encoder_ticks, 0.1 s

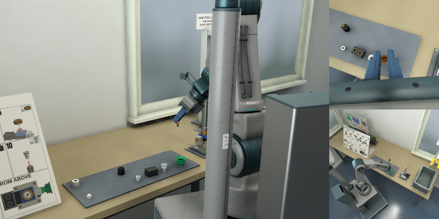R joints -11 7 -23 132 65 37 72, 491 31 202, 43 43 -79, 69 -72 -1, 12. Torso joints 499. Base. Camera -665 463 610, 91 -30 -29, -31 -95 1
1927,2127,1788,3552,2787,2470,2870,12,499,0,0,2048

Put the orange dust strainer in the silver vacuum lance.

1941,2103,1760,3521,2738,2443,2979,8,499,0,0,2048
